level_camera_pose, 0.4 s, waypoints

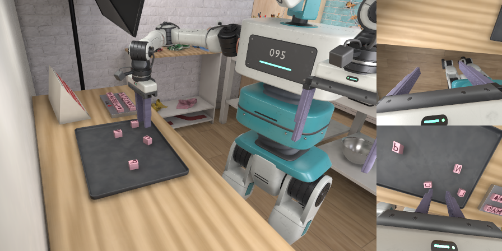R -137 457 862, 3 100 3, -59 -1 81, 42. L 304 275 442, 0 100 0, -68 0 73, 128. Base. Camera 530, 3 48 88, 100 -6 0
R466614465503600503441499581042 L576569361500600500432500573128 B500500500

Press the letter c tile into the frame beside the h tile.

R470618455503600502427500568042 B499500500
